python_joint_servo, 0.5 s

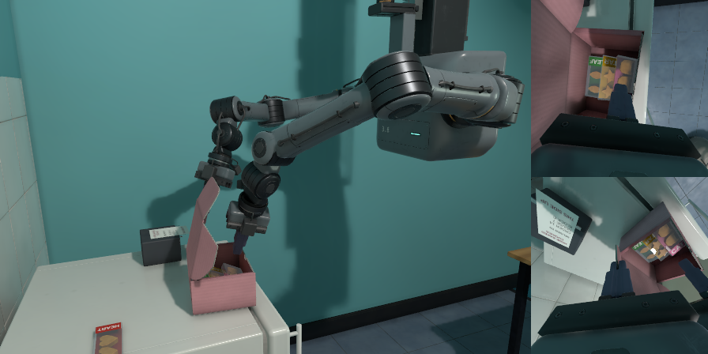R joints 80 29 -77 83 -73 -21 87, 633 -110 1030, 38 17 -91, -73 66 -19, 2. L joints 99 22 -122 88 -37 7 -119, 577 37 965, 20 -37 -91, -96 10 -25, 0. Torso joints 471. Camera 782 931 1355, -29 -93 -22, -95 30 -2
right.servo_j([1.392, 0.502, -1.352, 1.442, -1.278, -0.367, 1.517])
right.gripper.move(0.002)
left.servo_j([1.736, 0.378, -2.128, 1.537, -0.641, 0.125, -2.071])
left.gripper.move(0.000)
torso.move(0.471)

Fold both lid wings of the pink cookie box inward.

right.servo_j([1.421, 0.498, -1.371, 1.364, -1.265, -0.265, 1.238])
right.gripper.move(0.000)
left.servo_j([1.642, 0.303, -2.146, 1.423, -0.594, 0.116, -2.107])
